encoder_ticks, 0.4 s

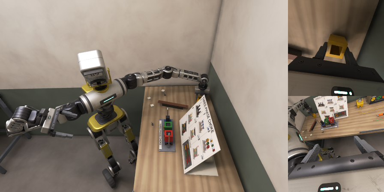R joints 95 109 -46 128 -30 79 -17, 245 -264 395, 38 72 -58, 83 -54 -13, 110. L joints 83 77 -100 40 -79 79 89, 346 697 49, 0 0 -100, 80 60 0, 52. Torso joints 421. Base. Camera 916 -293 988, -63 45 -63, 63 77 -8
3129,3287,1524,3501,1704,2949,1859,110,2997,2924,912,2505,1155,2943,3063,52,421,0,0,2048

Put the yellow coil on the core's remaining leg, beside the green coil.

3130,3291,1522,3500,1705,2949,1855,110,3059,2944,929,2535,1099,2999,3080,42,421,0,0,2048
